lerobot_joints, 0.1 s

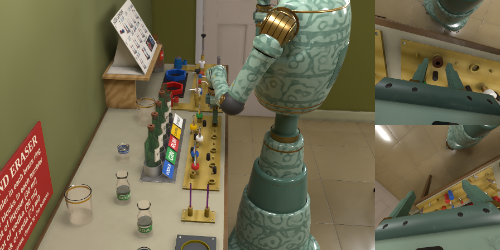R joints -6 126 -26 133 112 -50 45, 255 -417 293, -1 0 -100, -1 100 0, 110. L joints 23 14 -61 95 63 -114 118, 308 51 41, -1 0 -100, -35 94 0, 41. Torso joints 520. Base. Camera -300 1708 1011, 36 -79 -50, -91 -41 1
{"right_j1.pos": -6.0, "right_j2.pos": 126.0, "right_j3.pos": -26.1, "right_j4.pos": 133.4, "right_j5.pos": 112.4, "right_j6.pos": -49.5, "right_j7.pos": 45.4, "right_grip.pos": 100, "left_j1.pos": 22.7, "left_j2.pos": 14.5, "left_j3.pos": -61.1, "left_j4.pos": 94.9, "left_j5.pos": 63.4, "left_j6.pos": -113.9, "left_j7.pos": 117.9, "left_grip.pos": 37, "t1.pos": 520.2, "forward.pos": 0.0, "left.pos": 0.0, "turn_left.pos": 0.0}

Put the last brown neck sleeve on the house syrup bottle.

{"right_j1.pos": -6.0, "right_j2.pos": 126.0, "right_j3.pos": -26.1, "right_j4.pos": 133.4, "right_j5.pos": 112.4, "right_j6.pos": -49.5, "right_j7.pos": 45.4, "right_grip.pos": 100, "left_j1.pos": 22.3, "left_j2.pos": 14.4, "left_j3.pos": -61.5, "left_j4.pos": 93.3, "left_j5.pos": 61.6, "left_j6.pos": -111.3, "left_j7.pos": 116.3, "left_grip.pos": 37, "t1.pos": 520.3, "forward.pos": 0.0, "left.pos": -0.2, "turn_left.pos": 0.0}
